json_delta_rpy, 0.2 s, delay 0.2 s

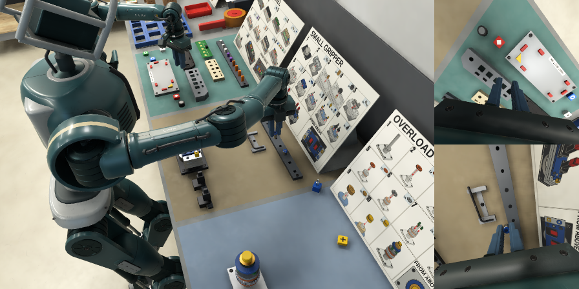R 568 -7 74, 1 0 -100, 100 1 1, 13. L 350 448 109, 0 0 -100, -52 86 0, 20. Base. Camera 200 -889 938, 14 71 -69, 96 -26 -7

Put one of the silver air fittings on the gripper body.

{"right": {"position": {"x": -41.2, "y": 17.8, "z": 7.5}, "grip": 0.00}}
